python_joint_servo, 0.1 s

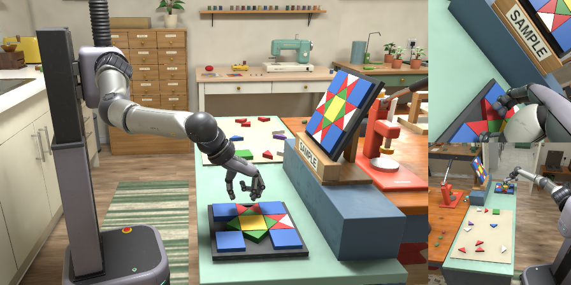R joints 142 106 54 51 -87 -64 -41, 306 -696 857, 0 0 -100, 96 -27 0, 35, tips 13 16 104, 20 63 105, 5 64 105, -8 34 56. Torso joints 701. Base. Camera 5 -1356 1269, 31 88 -36, 94 -33 0
arm.servo_j([2.485, 1.849, 0.950, 0.885, -1.513, -1.126, -0.708])
arm.gripper.move(0.035)
arm.move_thumb(0.013, 0.016, 0.104)
arm.move_index(0.020, 0.063, 0.105)
arm.move_middle(0.005, 0.064, 0.105)
arm.move_ring(-0.008, 0.034, 0.056)
torso.move(0.701)
base.move(0.000, 0.000, 0.000)

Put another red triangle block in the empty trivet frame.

arm.servo_j([2.375, 1.949, 1.098, 1.217, -1.700, -1.138, -0.387])
arm.move_thumb(0.013, 0.015, 0.104)
arm.move_ring(-0.008, 0.034, 0.055)
